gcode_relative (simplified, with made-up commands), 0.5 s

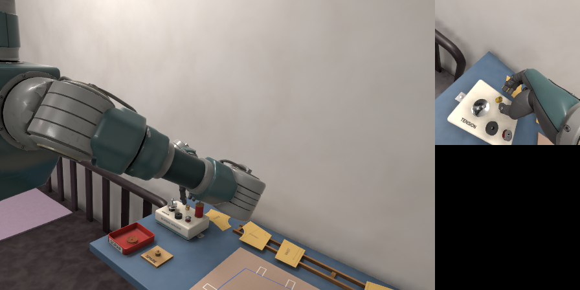R 584 -97 973, 0 0 -100, 99 -14 0, 26, tips 15 26 124, 24 67 125, 6 67 125, -10 41 66, -21 40 59. Base. Camera -248 -533 1471, 88 37 -29, 41 -90 11

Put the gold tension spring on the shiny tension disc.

G91 G1 X-0.3 Y0.0 Z-20.4 A0.0 B0.0 C0.0 S18.3
M100 (thumb) 0.2 4.8 -1.1
M100 (index) -0.7 -3.3 -0.2
M100 (middle) 0.0 -2.3 -0.2
M100 (ring) 0.1 -0.2 -4.5
M100 (little) -0.5 -0.2 -3.2
